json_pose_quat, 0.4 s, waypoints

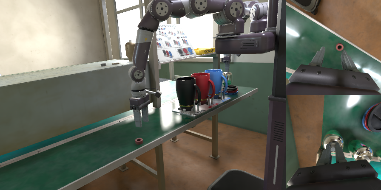R 445 -537 893, 0 0 -100, -35 94 0, 18. L 263 571 844, 0 -1 -100, -35 94 -1, 53. Base. Camera -418 1100 1197, 75 -61 -25, -64 -76 -9
{"right": {"position": [0.445, -0.537, 0.893], "rotation": [0.000, -0.178, 0.984, 0.001], "gripper": 0.018}, "left": {"position": [0.263, 0.571, 0.844], "rotation": [0.003, 0.177, -0.984, 0.006], "gripper": 0.053}, "base": [0.000, 0.000, 0.000]}

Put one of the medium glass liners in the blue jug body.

{"right": {"rotation": [-0.001, -0.178, 0.984, 0.002], "gripper": 0.013}, "left": {"position": [0.260, 0.596, 0.815], "rotation": [0.002, 0.176, -0.984, 0.001]}}
